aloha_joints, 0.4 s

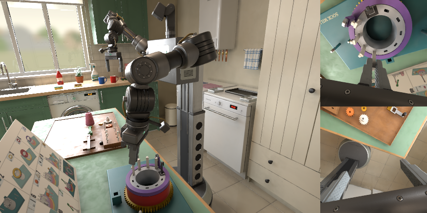R joints -38 146 61 137 -61 31 160, 372 -228 346, 0 0 -100, 50 -87 0, 110. L joints 98 56 -115 64 -67 18 55, 572 558 140, 13 -13 -98, 71 71 0, 8. Torso joints 845. Base. Camera 743 1053 482, -47 -83 -31, -86 50 -4
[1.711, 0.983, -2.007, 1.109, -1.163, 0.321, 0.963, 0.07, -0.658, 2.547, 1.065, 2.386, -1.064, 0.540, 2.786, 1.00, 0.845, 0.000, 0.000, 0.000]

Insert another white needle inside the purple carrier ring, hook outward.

[1.682, 0.978, -2.003, 1.097, -1.137, 0.321, 0.962, 0.00, -0.658, 2.547, 1.064, 2.385, -1.065, 0.540, 2.784, 1.00, 0.845, 0.000, 0.000, 0.000]
